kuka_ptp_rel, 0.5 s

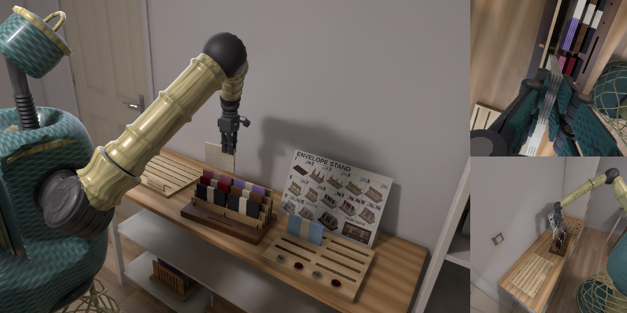R joints 133 10 39 94 -41 -58 -59, 759 13 1094, -1 -1 -100, -95 -32 1, 12. Torso joints 683. Base. Camera -136 -992 1744, 61 65 -45, 74 -67 3

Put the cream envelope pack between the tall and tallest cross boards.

PTP_REL {A1 -0.76, A2 -0.28, A3 -0.55, A4 0.24, A5 -0.41, A6 1.19, A7 0.20}
GRIP(0.1)
